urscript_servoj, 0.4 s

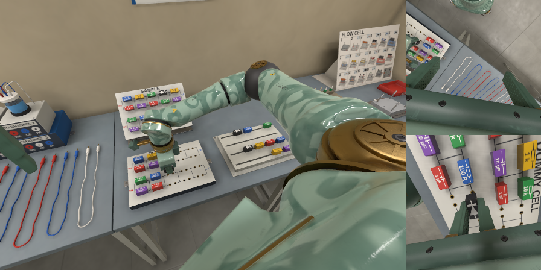R joints 80 43 -103 102 -129 85 -27, 429 -209 69, 0 0 -100, 90 -43 0, 16. L joints 140 25 -107 111 161 -98 106, 340 77 414, 0 0 -100, 0 100 0, 110. Torso joints 438. Base. Head -44 46. Camera 94 -56 596, 50 -48 -72, -69 -72 0
servoj([1.3989, 0.7573, -1.7921, 1.7842, -2.2472, 1.4768, -0.4671]) # right
rq_move(218) # right
servoj([2.4350, 0.4436, -1.8665, 1.9357, 2.8044, -1.7143, 1.8511]) # left
rq_move(0) # left
set_torso([0.438])
set_base([0.000, 0.000, 0.0000])
set_head([-0.7642, 0.8028])

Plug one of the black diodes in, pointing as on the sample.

servoj([1.3858, 0.7550, -1.7934, 1.7732, -2.2520, 1.4634, -0.4672]) # right
rq_move(255) # right
set_base([0.000, 0.000, 0.0001])
set_head([-0.7618, 0.8021])
